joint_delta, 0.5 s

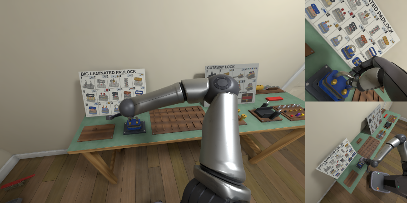R joints 137 44 45 119 -110 -70 101, 511 -157 114, 9 -3 -100, 89 -45 9, 5, tips 12 30 105, 20 48 106, 5 48 105, -8 36 47. Torso joints 710. Base. Head -32 40. Camera 123 -47 542, 65 -41 -64, -53 -85 0

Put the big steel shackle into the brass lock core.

R500500500501500500501514t500492500i500509500m500509500r500499504 B500500500 E501500
